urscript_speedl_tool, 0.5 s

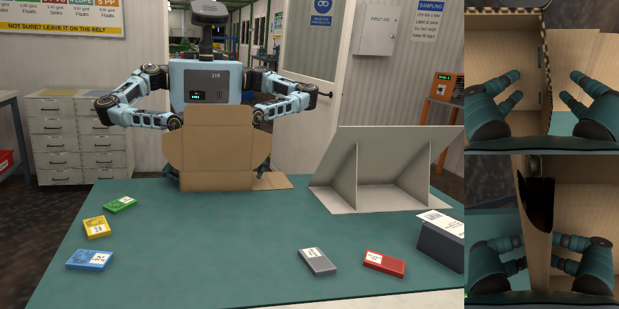R -161 491 1051, 1 100 -1, 99 -1 14, 5, tips 19 -12 106, 19 9 105, -19 9 105, -19 -11 105. L 75 464 1084, 0 100 0, 99 0 13, 71, tips 18 48 124, 19 -39 124, -19 -38 124, -19 37 124. Base. Camera 1347, 1 34 94, 100 -4 0

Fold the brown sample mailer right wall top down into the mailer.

speedl(in_tool([0.001, 0.000, 0.000, 0.00, 0.00, 0.00]), a=5) # right
rq_move(252) # right
set_thumb([0.000, 0.000, 0.000]) # right
set_index([0.000, 0.000, 0.000]) # right
set_middle([0.000, 0.000, 0.000]) # right
set_ring([0.000, 0.000, 0.000]) # right
speedl(in_tool([0.033, 0.095, -0.075, 0.36, -0.04, -0.02]), a=5) # left
rq_move(97) # left
set_thumb([0.000, -0.012, 0.002]) # left
set_index([0.000, 0.000, 0.000]) # left
set_middle([0.000, 0.000, 0.000]) # left
set_ring([0.000, 0.003, 0.001]) # left
set_base([0.000, 0.000, 0.000])
